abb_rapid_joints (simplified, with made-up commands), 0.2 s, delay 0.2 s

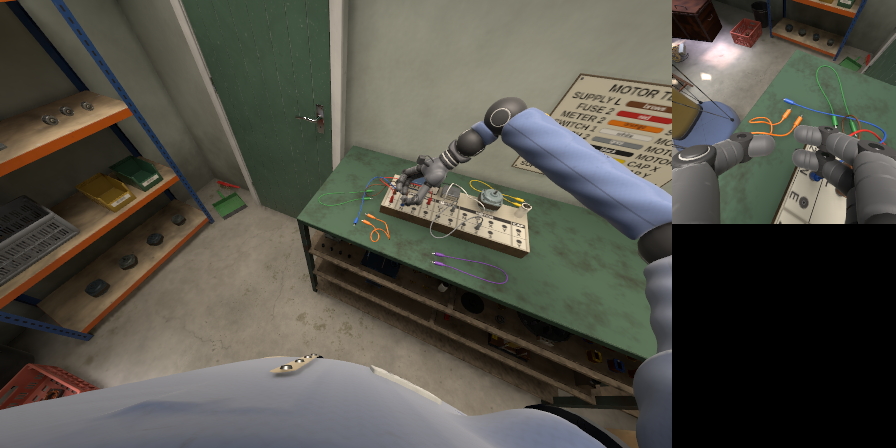R joints 67 43 -64 98 -78 14 132, 750 -108 170, -13 59 -80, 98 19 -2, 20, tips 0 -22 159, 15 20 160, -15 21 160. Torso joints 782. Base. Camera 132 8 750, 60 12 -79, 19 -98 0
MoveAbsJ [67.1,43.4,-64.2,98.0,-78.4,13.8,131.5], v10, fine, tool0;
g_MoveTo 20.2;
Set_thumb [0.0,-22.0,158.5];
Set_index [15.2,20.4,160.0];
Set_middle [-15.2,21.0,159.6];
Set_torso [781.6];
Set_base [0.0,0.0,0.0];

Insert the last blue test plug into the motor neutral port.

MoveAbsJ [80.7,36.6,-80.8,92.6,-83.5,18.2,114.4], v400, fine, tool0;
g_MoveTo 20.5;
Set_thumb [0.0,-21.8,158.4];
Set_index [15.2,20.7,160.0];
Set_middle [-15.2,20.8,159.8];
Set_base [0.1,0.1,0.0];
